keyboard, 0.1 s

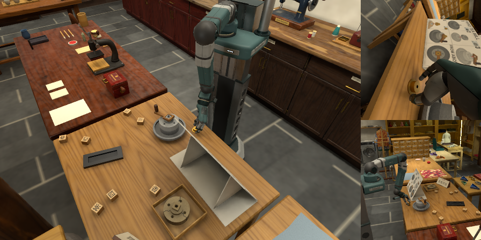R 78 936 897, -42 91 -4, 12 1 -99, 28, tips 15 17 124, 15 77 125, 6 43 75. Base. Camera 958, -1 70 72, 100 1 0

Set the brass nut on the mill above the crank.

> x2 thumb 0 2 -1 index 1 -1 0
